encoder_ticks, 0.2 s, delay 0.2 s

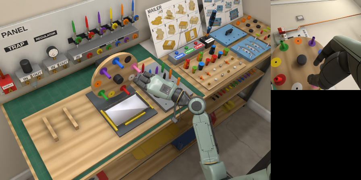R joints 94 9 120 60 -50 -79, 201 -603 999, 23 -89 -40, 70 -14 70, 16, tips 19 32 149, 20 81 150, 8 52 89, -13 48 80. Torso joints 513. Base. Camera 517 27 1732, -28 -61 -74, -92 39 3
3123,2154,3409,2728,1476,1154,16,19,32,149,20,81,150,8,52,89,-13,48,80,513,0,0,2048

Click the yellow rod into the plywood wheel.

3212,2288,3369,2547,1157,1464,16,19,32,149,20,81,150,8,52,89,-13,48,80,513,0,0,2048
